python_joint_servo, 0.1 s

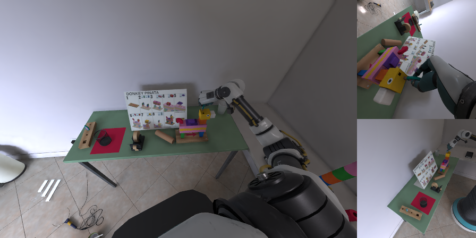R joints 15 55 106 73 -68 -63, 514 -414 302, 48 -22 -85, 41 91 0, 0, tips 15 35 124, 17 54 125, 6 45 63, -10 43 56, -22 42 51. Torso joints 445. Base. Head -25 46. Camera 64 -40 769, 63 -29 -72, -42 -91 0
arm.servo_j([0.263, 0.966, 1.843, 1.277, -1.190, -1.095])
arm.gripper.move(0.000)
arm.move_thumb(0.015, 0.035, 0.124)
arm.move_index(0.017, 0.054, 0.125)
arm.move_middle(0.006, 0.045, 0.063)
arm.move_ring(-0.010, 0.043, 0.056)
arm.move_little(-0.022, 0.042, 0.051)
torso.move(0.445)
base.move(0.000, 0.000, 0.000)
head.move(-0.435, 0.803)

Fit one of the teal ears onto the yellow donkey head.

arm.servo_j([0.250, 0.974, 1.846, 1.282, -1.166, -1.092])
arm.move_thumb(0.017, 0.046, 0.121)
arm.move_index(0.018, 0.042, 0.121)
arm.move_middle(0.006, 0.044, 0.064)
